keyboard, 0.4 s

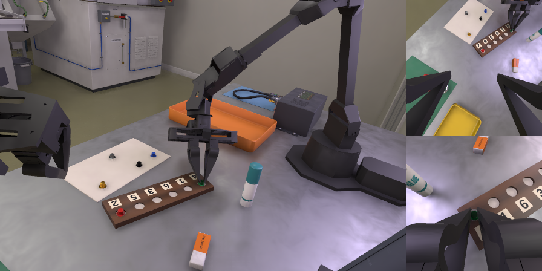R 46 346 473, 9 79 -61, -99 0 -15, 8. L -159 190 234, 14 85 50, 99 -12 -7, 66. Camera 369, 6 46 89, 99 -14 0

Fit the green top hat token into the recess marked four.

R> z15
